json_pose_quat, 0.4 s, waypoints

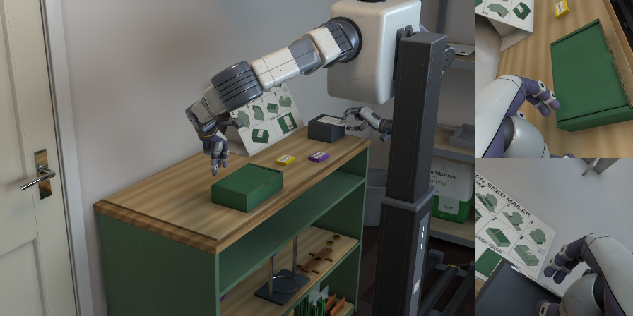R 316 -479 87, 89 1 -46, 46 0 89, 28, tips 15 25 124, 23 68 126, 7 68 126, -10 40 66, -21 39 60. L 379 299 153, -2 5 -100, -32 95 6, 57, tips 15 -11 124, 24 -83 125, 6 -83 125, -10 -40 66, -22 -39 59. Base. Camera -677 1732 903, 53 -76 -38, -82 -57 0
{"right": {"position": [0.316, -0.479, 0.087], "rotation": [0.366, 0.602, 0.605, 0.370], "gripper": 0.028, "thumb": [0.015, 0.025, 0.124], "index": [0.023, 0.068, 0.126], "middle": [0.007, 0.068, 0.126], "ring": [-0.010, 0.040, 0.066], "little": [-0.021, 0.039, 0.060]}, "left": {"position": [0.379, 0.299, 0.153], "rotation": [0.007, 0.161, -0.986, -0.028], "gripper": 0.057, "thumb": [0.015, -0.011, 0.124], "index": [0.024, -0.083, 0.125], "middle": [0.006, -0.083, 0.125], "ring": [-0.010, -0.040, 0.066], "little": [-0.022, -0.039, 0.059]}, "base": [0.000, 0.000, 0.000]}

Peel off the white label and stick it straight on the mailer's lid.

{"right": {"position": [0.316, -0.478, 0.087], "gripper": 0.014, "thumb": [0.015, 0.032, 0.124], "index": [0.024, 0.058, 0.126], "middle": [0.007, 0.060, 0.126], "little": [-0.021, 0.039, 0.059]}, "left": {"position": [0.379, 0.300, 0.153], "thumb": [0.016, -0.010, 0.124], "middle": [0.006, -0.082, 0.125], "ring": [-0.010, -0.040, 0.065], "little": [-0.021, -0.039, 0.060]}}
